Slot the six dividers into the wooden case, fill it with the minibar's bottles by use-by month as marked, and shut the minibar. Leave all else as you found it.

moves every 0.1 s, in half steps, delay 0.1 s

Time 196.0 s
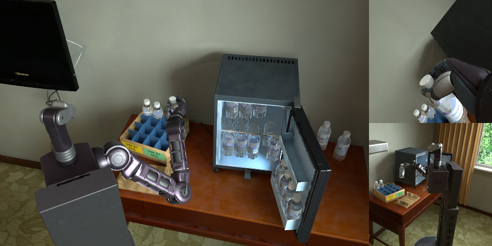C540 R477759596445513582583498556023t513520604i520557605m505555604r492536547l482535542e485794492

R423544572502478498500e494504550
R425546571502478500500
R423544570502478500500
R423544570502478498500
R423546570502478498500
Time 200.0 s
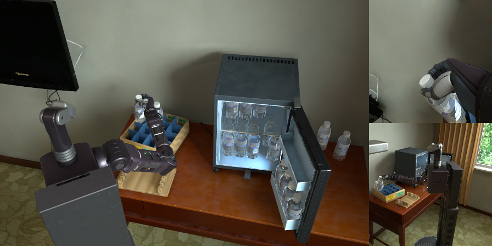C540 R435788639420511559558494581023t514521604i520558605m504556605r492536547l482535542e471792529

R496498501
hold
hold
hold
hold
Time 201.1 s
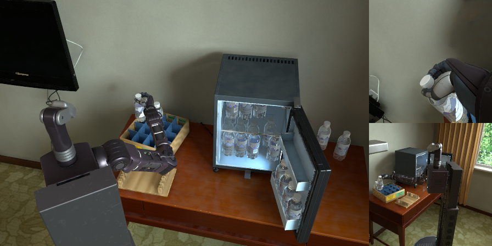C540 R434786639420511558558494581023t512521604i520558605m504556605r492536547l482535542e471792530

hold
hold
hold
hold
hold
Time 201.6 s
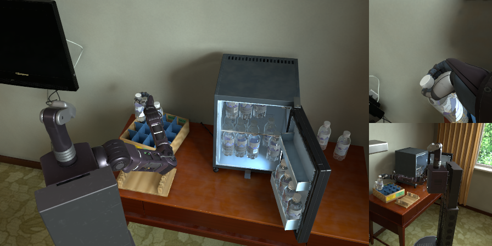C540 R434785639420511558558494581023t512521604i520558605m504556605r492536547l482535542e471792530

hold
hold
hold
R500498498
R502500500
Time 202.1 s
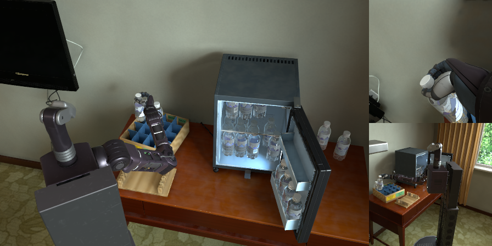C540 R435785639420511558558494581023t512521604i520558605m504556605r492536547l482535542e471792530

R502500500
R502500500
R500500500
R500502498
R501506494
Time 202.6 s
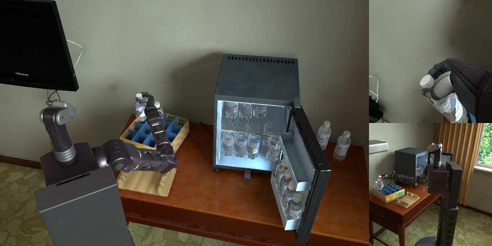C540 R435786640420511558558494581023t512521604i520558605m504556605r492536547l482535542e471791531

R501508492
R501508492
R499508492
R499506492
R499506492
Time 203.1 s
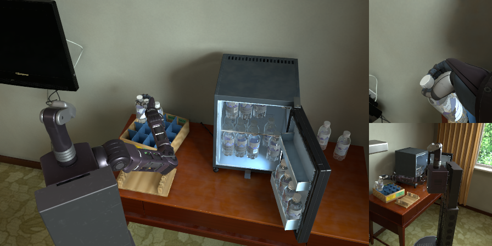C540 R436789639420511558558494581023t512521604i520558605m504556605r492536547l482535542e472792529

hold
hold
hold
R492508509492500497500
R486522520487500492500
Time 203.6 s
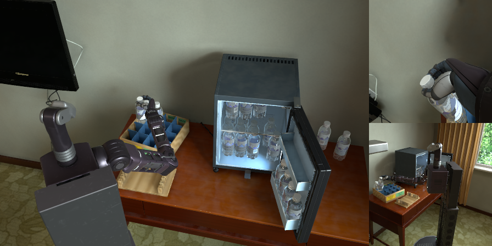C540 R436790639420512558558495581023t512521604i520558605m504556605r492536546l482535542e472792530

R486536520487500492500
R490546512491500494500
R493556505
R498558500
R499550496
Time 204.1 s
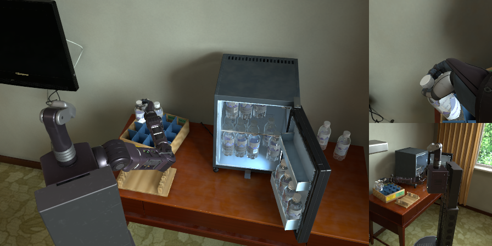C540 R433805643420520557558498582023t512521604i520558605m504556605r492536547l482535542e469791534

R499530496
R498514498
Rt504519495m500492497
hold
hold
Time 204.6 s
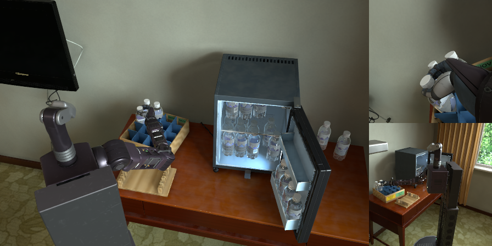C540 R434809643420520557558498582024t512520604i520558605m504556605r492536547l482535542e468791535

Rt502510498i500494499m500496499
R499498496t500501500i500501500m500500501
Rt500498500i500502500m500502500
Rt500497500i500504500m500504500
Rt501492499i500508499m500510499r500499501l500500501
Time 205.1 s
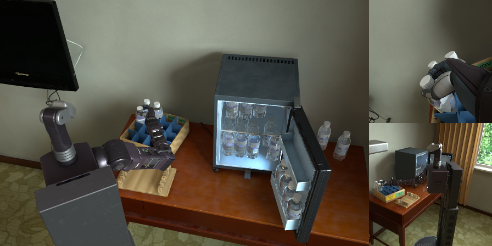C540 R434809643420520557558498581029t511518605i520560606m504558605r492536547l482535542e468791534

Rt501493500i500507500m501509500r500498505l501498504
Rt501496500m501505500r500499504l500499503
Ri500501500l500499505
Ri500499500r500499504
Rt500501500r500499504l501499503
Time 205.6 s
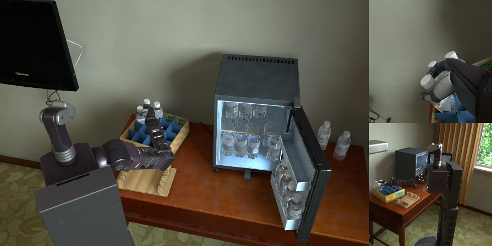C540 R434809643420520557558498581042t512512605i520567605m505566605r492535551l482533547e468791534

R503494494r500500504l501500501
R508486491r500500502l500500501
R512474488l500500501
R517468485
R524452480
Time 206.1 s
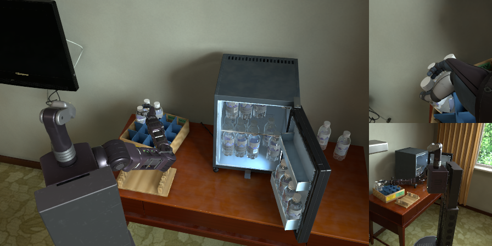C540 R436805641420520557558498581041t512512605i520566605m505566605r492534556l482533550e471790532

R531434475
R540436458500504500500
R550464433502514500500
R559488417502522502500
R566498410504524503500
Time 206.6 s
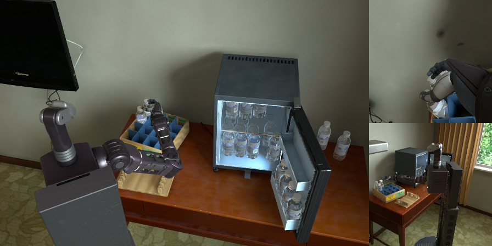C540 R447794630424520562563498577041t512512605i520566605m505566605r492534556l482533550e476796516

R566500410504524501500e492536401
R566502410504524501500e488530403
R564502411504524501500e481526406
R564502409504526503500e477522407
R564500411504526503500e477516411
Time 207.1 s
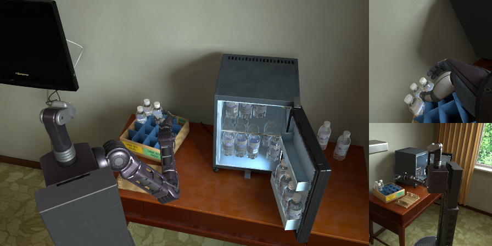C540 R467794605441517579580497560041t512512605i520566605m505566605r492534556l482533550e473804491

R563502413504524501500e476510415
R563502413504524501500
R564502411504524503500
R564502411504524503500
R561502413504524501500
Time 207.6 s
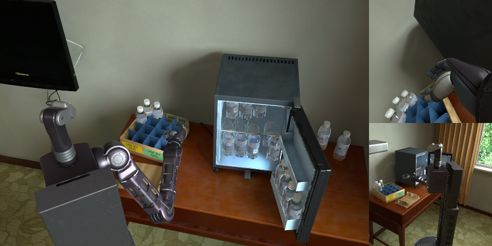C540 R483793585458515589590497543041t512512605i520566605m505566605r492534556l482533550e466805470

R563502413504526501500
R563502413502526502500
R567500418502526502500
R571502425504526501500
R578504434504526501500
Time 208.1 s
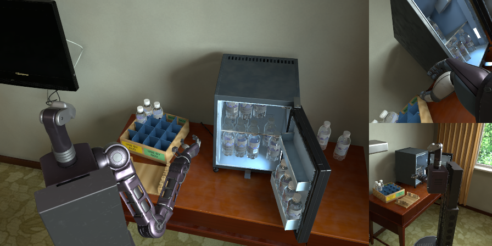C540 R501793563479513597598497522041t512512605i520566605m505566605r492534556l482533550e459802455

R587504444504526501500
R593504455504526501500
R597506464504526501500
R600506472502526502500
R601506480502526502500
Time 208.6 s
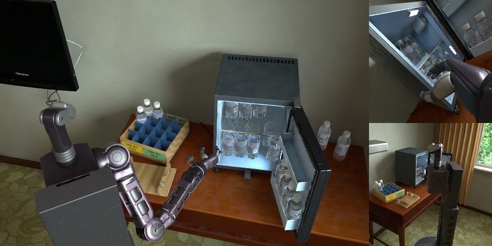C540 R526795550501509600600498500041t512512605i520566605m505566605r492534556l482533550e461801456

R602506485502526500500e533504544
R602506485502526500500e537502547
R602506485502526500500e538502553
R600506486502524500500e537502559
R585504490502522500500e533498554
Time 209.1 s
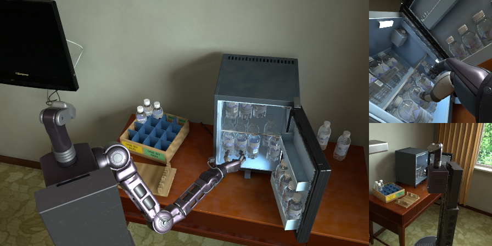C540 R557797544524507597597499476041t512512605i520566605m505566605r492534556l482533550e470801467

R566504491502518502500e527498545
R541502495502512502500
R516500501
R502498502
hold
